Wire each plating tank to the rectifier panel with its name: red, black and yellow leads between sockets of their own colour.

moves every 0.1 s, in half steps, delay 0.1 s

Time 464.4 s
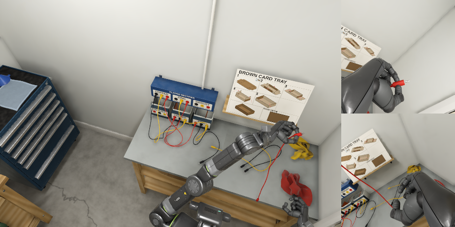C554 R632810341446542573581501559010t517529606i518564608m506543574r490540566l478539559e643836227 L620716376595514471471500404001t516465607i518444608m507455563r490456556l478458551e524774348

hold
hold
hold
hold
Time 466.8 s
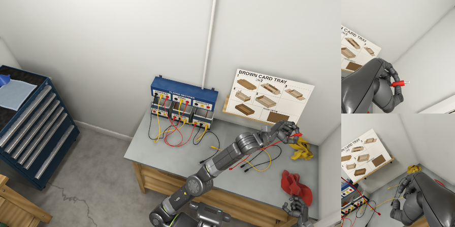C554 R632810341446542573581501559010t517529606i518564608m506543574r490540566l478539559e643836227 L620716376595514471471500404001t515466606i519444608m507455563r490456556l478458551e524774348

hold
hold
hold
hold
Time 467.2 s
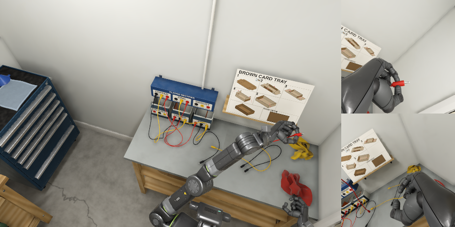C554 R632810341446542573581501559010t517529606i518564608m506543574r490540566l478539559e643836227 L620716376595514471471500404001t515466606i519444608m507455563r490456556l478458551e524774348

hold
hold
hold
hold
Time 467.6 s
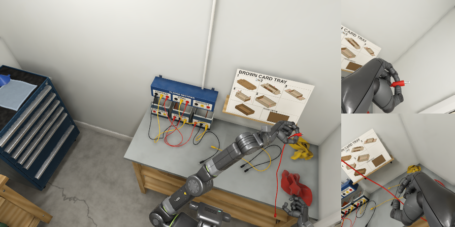C554 R632810341446542573581501559010t517529606i518564608m506543574r490540566l478539559e643836227 L620716376595514471471500404001t515466606i519444608m507455563r490456556l478458551e524774348

hold
hold
hold
hold
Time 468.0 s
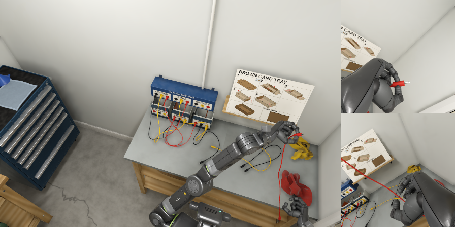C554 R632810341446542573581501559010t517529606i518564608m506543574r490540566l478539559e643836227 L620716376595514471471500404001t515466606i519444608m507455563r490456556l478458551e524774348

hold
hold
hold
hold
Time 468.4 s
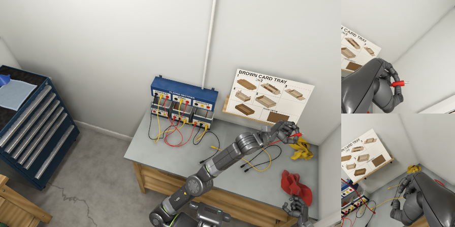C554 R632810341446542573581501559010t517529606i518564608m506543574r490540566l478539559e643836227 L620716376595514471471500404001t514466606i519444608m507455563r490456556l478458551e524774348

Lt503491496i501508495
hold
hold
hold
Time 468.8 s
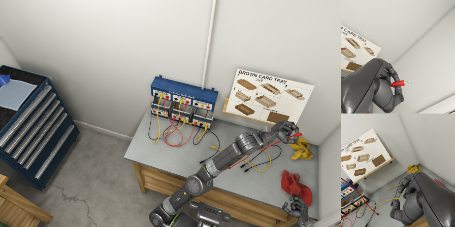C554 R632810341446542573581501559010t517529606i518564608m506543574r490540566l478539559e643836227 L620716376595514471471500404001t515466607i519444608m507455563r490456556l478458551e524774348

hold
hold
hold
hold
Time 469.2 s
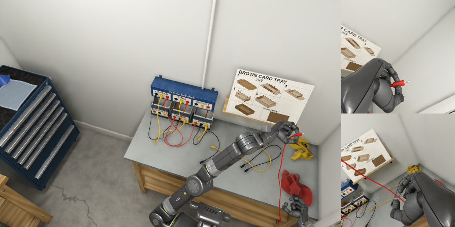C554 R632810341446542573581501559010t517529606i518564608m506543574r490540566l478539559e643836227 L620716376595514471471500404001t516466607i519444608m507455563r490456556l478458551e524774348

hold
hold
hold
hold
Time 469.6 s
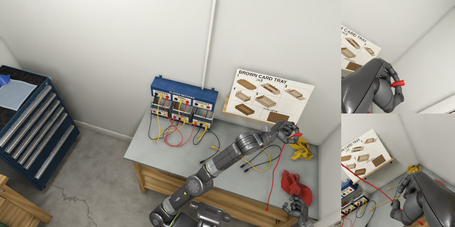C554 R632810341446542573581501559010t517529606i518564608m506543574r490540566l478539559e643836227 L620716376595514471471500404001t516466607i519444608m507455563r490456556l478458551e524774348

hold
hold
hold
hold
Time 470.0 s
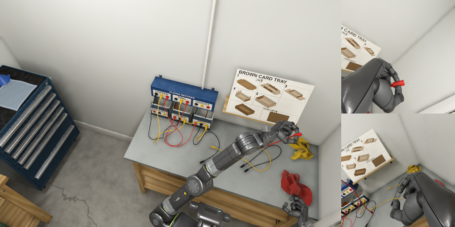C554 R632810341446542573581501559010t517529606i518564608m506543574r490540566l478539559e643836227 L620716376595514471471500404001t516466607i519444608m507455563r490456556l478458551e524774348

hold
hold
hold
hold
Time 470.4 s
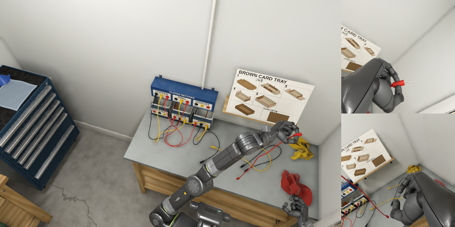C554 R632810341446542573581501559010t517529606i518564608m506543574r490540566l478539559e643836227 L620716376595514471471500404001t516466607i519444608m507455563r490456556l478458551e524774348

hold
hold
hold
hold
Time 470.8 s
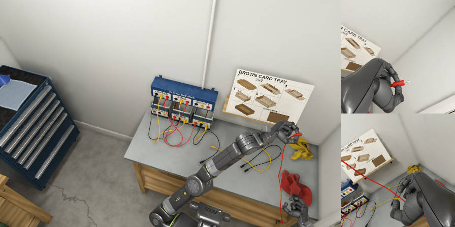C554 R632810341446542573581501559010t517529606i518564608m506543574r490540566l478539559e643836227 L620716376595514471471500404001t516466607i519444608m507455563r490456556l478458551e524774348

hold
hold
hold
hold
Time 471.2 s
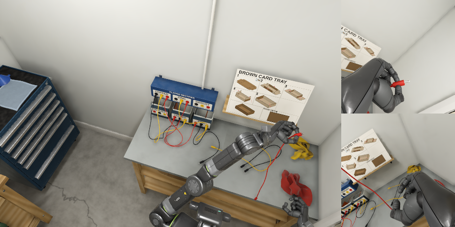C554 R632810341446542573581501559010t517529606i518564608m506543574r490540566l478539559e643836227 L620716376595514471471500404001t516466607i519444608m507455563r490456556l478458551e524774348

hold
hold
hold
hold
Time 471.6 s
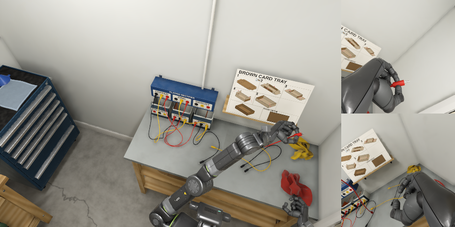C554 R632810341446542573581501559010t517529606i518564608m506543574r490540566l478539559e643836227 L620716376595514471471500404001t516466607i519444608m507455563r490456556l478458551e524774348

Lt501491496
hold
hold
hold
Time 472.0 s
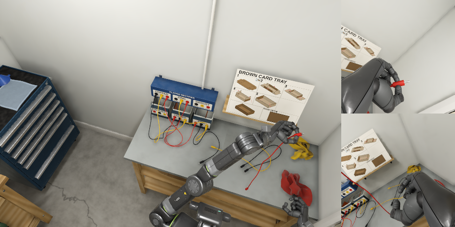C554 R632810341446542573581501559010t517529606i518564608m506543574r490540566l478539559e643836227 L620716376595514471471500404001t515466607i519444608m507455563r490456556l478458551e524774348

hold
hold
hold
hold
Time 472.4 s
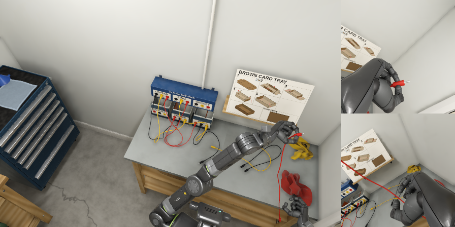C554 R632810341446542573581501559010t517529606i518564608m506543574r490540566l478539559e643836227 L620716376595514471471500404001t515466607i519444608m507455563r490456556l478458551e524774348

hold
hold
hold
hold
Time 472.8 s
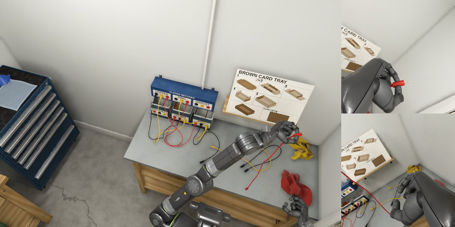C554 R632810341446542573581501559010t517529606i518564608m506543574r490540566l478539559e643836227 L620716376595514471471500404001t515466607i519444608m507455563r490456556l478458551e524774348

hold
hold
hold
hold
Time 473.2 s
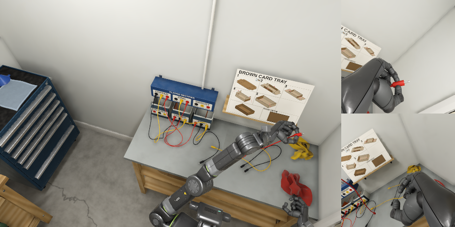C554 R632810341446542573581501559010t517529606i518564608m506543574r490540566l478539559e643836227 L620716376595514471471500404001t515466607i519444608m507455563r490456556l478458551e524774348

hold
hold
hold
hold
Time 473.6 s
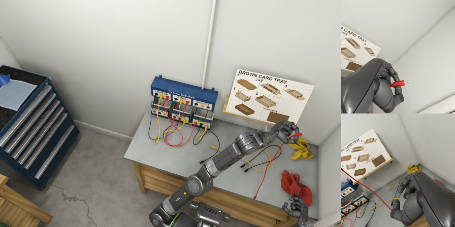C554 R632810341446542573581501559010t517529606i518564608m506543574r490540566l478539559e643836227 L620716376595514471471500404001t515466607i519444608m507455563r490456556l478458551e524774348

hold
hold
hold
hold
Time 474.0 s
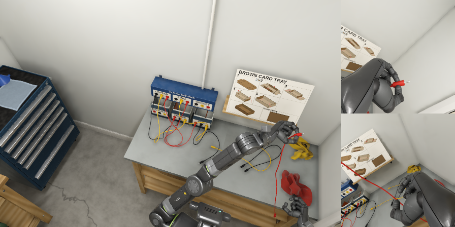C554 R632810341446542573581501559010t517529606i518564608m506543574r490540566l478539559e643836227 L620716376595514471471500404001t515466607i519444608m507455563r490456556l478458551e524774348

hold
hold
hold
hold
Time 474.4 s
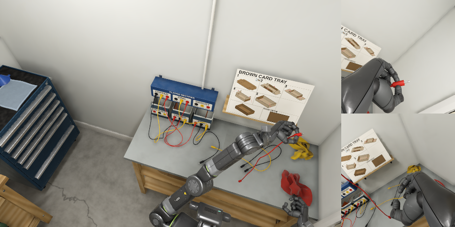C554 R632810341446542573581501559010t517529606i518564608m506543574r490540566l478539559e643836227 L620716376595514471471500404001t515466607i519444608m507455563r490456556l478458551e524774348

hold
hold
hold
hold
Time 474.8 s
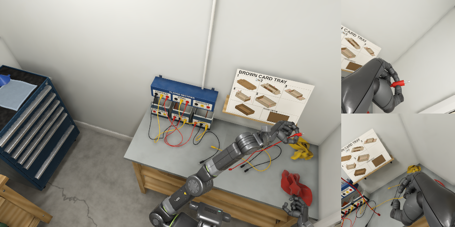C554 R632810341446542573581501559010t517529606i518564608m506543574r490540566l478539559e643836227 L620716376595514471471500404001t515466607i519444608m507455563r490456556l478458551e524774348

hold
hold
hold
hold
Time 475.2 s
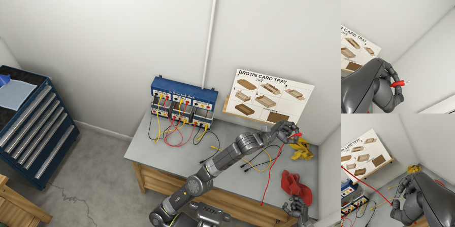C554 R632810341446542573581501559010t517529606i518564608m506543574r490540566l478539559e643836227 L620716376595514471471500404001t515466607i519444608m507455563r490456556l478458551e524774348

hold
hold
hold
hold
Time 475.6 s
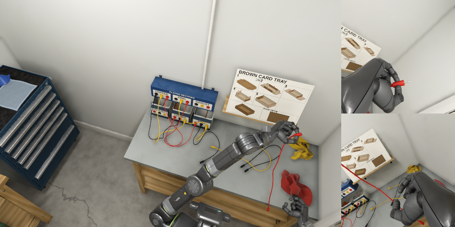C554 R632810341446542573581501559010t517529606i518564608m506543574r490540566l478539559e643836227 L620716376595514471471500404001t515466607i519444608m507455563r490456556l478458551e524774348

hold
hold
hold
hold
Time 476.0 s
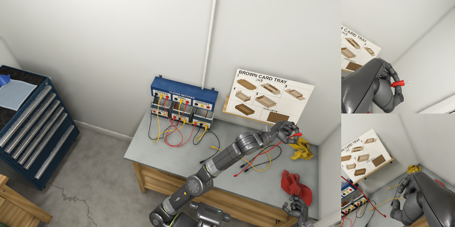C554 R632810341446542573581501559010t517529606i518564608m506543574r490540566l478539559e643836227 L620716376595514471471500404001t515466607i519444608m507455563r490456556l478458551e524774348

hold
hold
hold
hold
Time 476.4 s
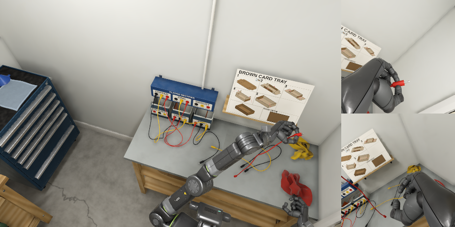C554 R632810341446542573581501559010t517529606i518564608m506543574r490540566l478539559e643836227 L620716376595514471471500404001t515466607i519444608m507455563r490456556l478458551e524774348

hold
L493498501
L484496503500498500500e469494541
L474498507499496499500e444490572
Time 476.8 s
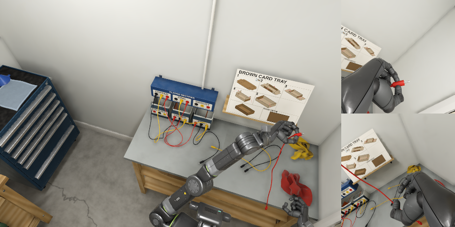C554 R632810341446542573581501559010t517529606i518564608m506543574r490540566l478539559e643836227 L620716376595515472471500404001t515466607i519444608m507455563r490456556l478458551e524774348

L461500513500496497500e437490573
L444502521499494499500e429492564
L425500524499490499500e416490559
L409498528500486497500e405490556
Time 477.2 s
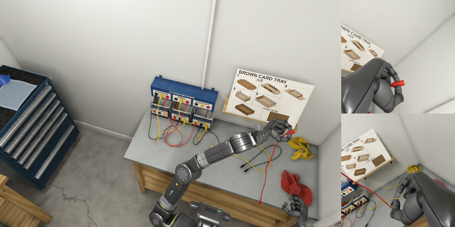C554 R632810341446542573581501559010t517529606i518564608m506543574r490540566l478539559e643836227 L612716379596513475475500403001t515466607i519444608m507455563r490456556l478458551e512772362

L402500532500486497500t501489495i502510495e407496546
L400498533500486497500t501490495i502509495
L400498533499486499500
L402498532499486499500t501488494i501511494
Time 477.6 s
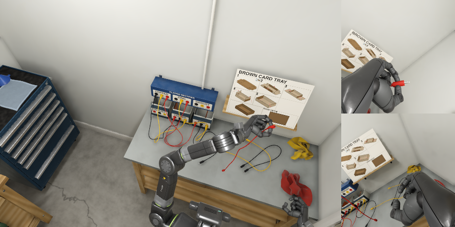C554 R632810341446542573581501559010t517529606i518564608m506543574r490540566l478539559e643836227 L594716386598511485485500401001t515465606i520444608m507455563r490456556l478458551e494771372

L403498533500486497500t502486492i501512492e433514530
L403498533501486499500t503487493i502512493e442520534
L405500534501486499500i503513492e449522533
L403498536500486497500t503485492i502514491e445520523
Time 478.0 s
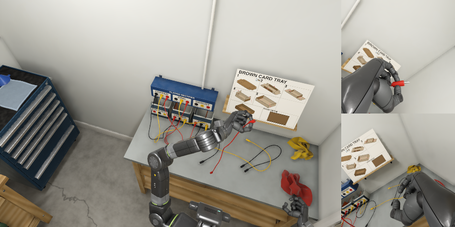C554 R632810341446542573581501559010t517529606i518564608m506543574r490540566l478539559e643836227 L576716393599509495494500400001t514465606i518444608m507455563r490456556l478458551e480774378

L403498536500486497500e446522521
L403498533500486497500t502490495i502510494m500499499e454524520
L403498533500486497500t502491496i502509495e451522517
L403500536500486497500t502492496i502508496
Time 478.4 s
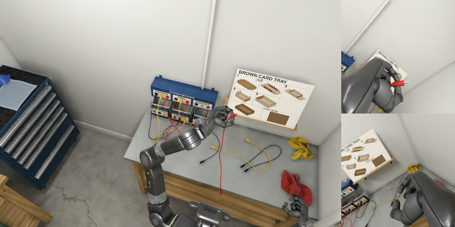C554 R632810341446542573581501559010t517529606i518564608m506543574r490540566l478539559e643836227 L558716400600507504504500400001t514465606i519444608m507455562r490456556l478458551e470778383

L403498536500486497500e455522513
L402498534500486497500m500500501e461524513
L403498536500486497500i499507496
L407498535500486497500
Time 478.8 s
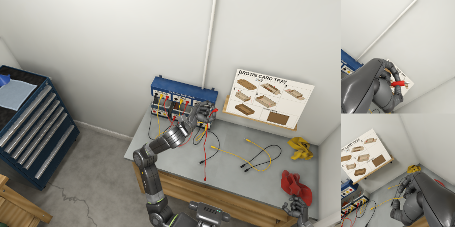C554 R632810341446542573581501559010t517529606i518564608m506543574r490540566l478539559e643837227 L539716407599505513513500401001t514465606i521444608m507454562r490456556l478458551e461783386

L410500532500486497500e468522510
L426498526500488497500
L444500521499490499500
L470498511i502508495
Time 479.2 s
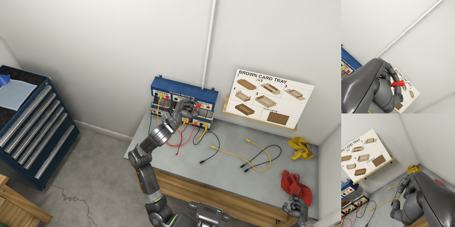C554 R631810341446542573581500559010t517529606i518564608m506543574r490540566l478539559e643836227 L523716413598503522522500402002t514465606i519444608m507454563r490456556l478458551e454787387

L487498504500498500500
hold
hold
hold
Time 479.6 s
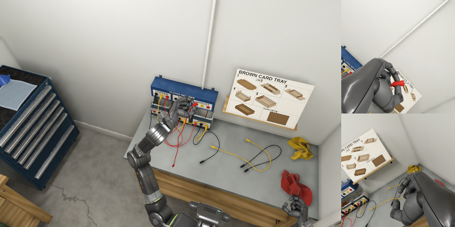C554 R632810341446542573581501559010t517529606i518564608m506543574r490540566l478539559e643836227 L521716414597503524524500403002t515466606i520444608m507454563r490456556l478458551e452788387

hold
hold
L501498501
hold
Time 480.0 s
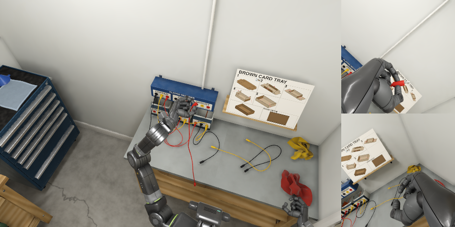C554 R632810341446542573581501559010t517529606i518564608m506543574r490540566l478539559e643836227 L521716414597503524524500403002t515466606i520444608m507454563r490456556l478458551e452788387

hold
hold
hold
hold
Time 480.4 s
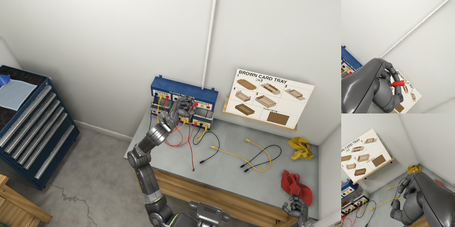C554 R632810341446542573581501559010t517529606i518564608m506543574r490540566l478539559e643836227 L521716414597503524524500403002t515466606i520444608m507454563r490456556l478458551e453788387

hold
hold
hold
hold
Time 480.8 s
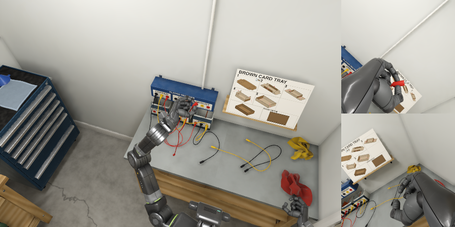C554 R632810341446542573581501559010t517529606i518564608m506543574r490540566l478539559e643836227 L521716414597503524524500403002t515466606i520444608m507454563r490456556l478458551e453788387

hold
hold
hold
Lt503491496i501508496
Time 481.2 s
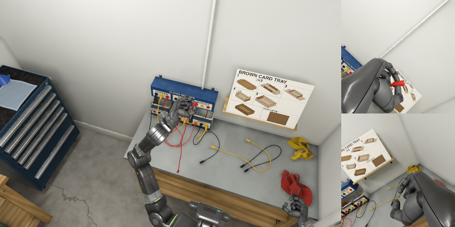C554 R632810341446542573581501559010t517529606i518564608m506543574r490540566l478539559e643836227 L521716414597503524524500403002t515466606i520444608m507454563r490456556l478458551e453788387

hold
hold
hold
hold
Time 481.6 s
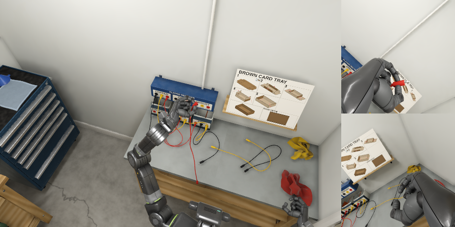C554 R632810341446542573581501559010t517529606i518564608m506543574r490540566l478539559e643836227 L521716414597503524524500403002t516466606i520444608m507454563r490456556l478458551e453788387

hold
hold
hold
hold
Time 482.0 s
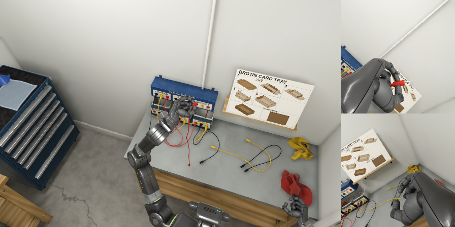C554 R632810341446542573581501559010t517529606i518564608m506543574r490540566l478539559e643836227 L521716414597503524524500403002t516466606i520444608m507454563r490456556l478458551e453788387

hold
hold
hold
hold
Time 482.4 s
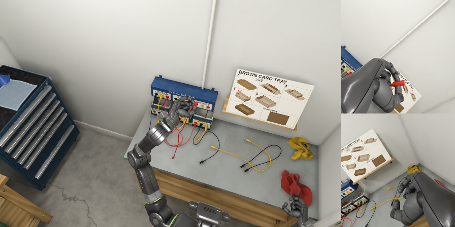C554 R632810341446542573581501559010t517529606i518564608m506543574r490540566l478539559e643836227 L521716414597503524524500403002t516466606i520444608m507454563r490456556l478458551e453788387

hold
hold
hold
hold
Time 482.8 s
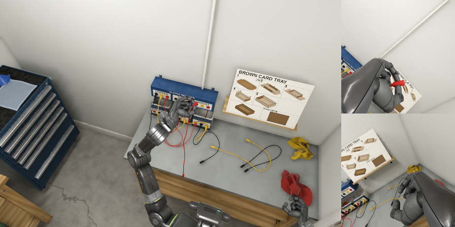C554 R632810341446542573581501559010t517529606i518564608m506543574r490540566l478539559e643836227 L521716414597503524524500403002t516466606i520444608m507454563r490456556l478458551e453788387

hold
hold
hold
hold
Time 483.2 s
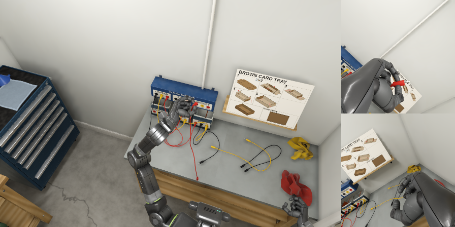C554 R632810341446542573581501559010t517529606i518564608m506543574r490540566l478539559e643836227 L521716414597503524524500403002t516466606i520444608m507454563r490456556l478458551e453788387

hold
hold
hold
hold
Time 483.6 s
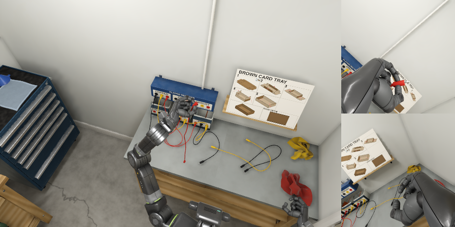C554 R632810341446542573581501559010t517529606i518564608m506543574r490540566l478539559e643836227 L521716414597503524524500403002t516466606i520444608m507454563r490456556l478458551e453788387

hold
hold
hold
hold
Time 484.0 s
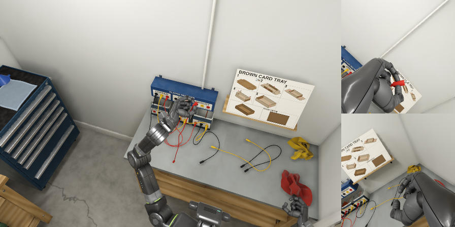C554 R632810341446542573581501559010t517529606i518564608m506543574r490540566l478539559e643836227 L521716414597503524524500403002t516466606i520444608m507454563r490456556l478458551e453788387

hold
hold
hold
hold
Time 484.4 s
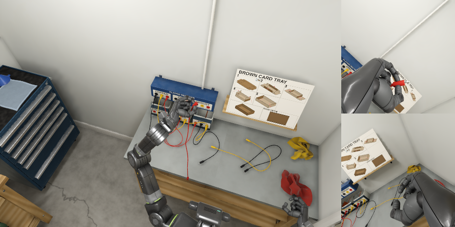C554 R632810341446542573581501559010t517529606i518564608m506543574r490540566l478539559e643836227 L521716414597503524524500403002t516466606i520444608m507454563r490456556l478458551e453788387

hold
hold
hold
hold
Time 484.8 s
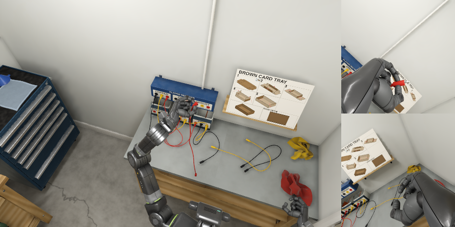C554 R632810341446542573581501559010t517529606i518564608m506543574r490540566l478539559e643836227 L521716414597503524524500403002t516466606i520444608m507454563r490456556l478458551e453788387

hold
hold
Lt503491496
hold
